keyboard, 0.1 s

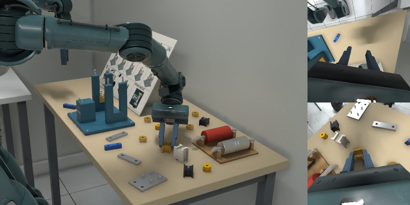R 48 555 1125, -10 71 -70, -99 0 15, 25. L -341 419 1568, -1 100 -1, -7 1 100, 44. Base. Camera 576, 0 35 94, 100 -1 0

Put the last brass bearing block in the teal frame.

R> r2 x9
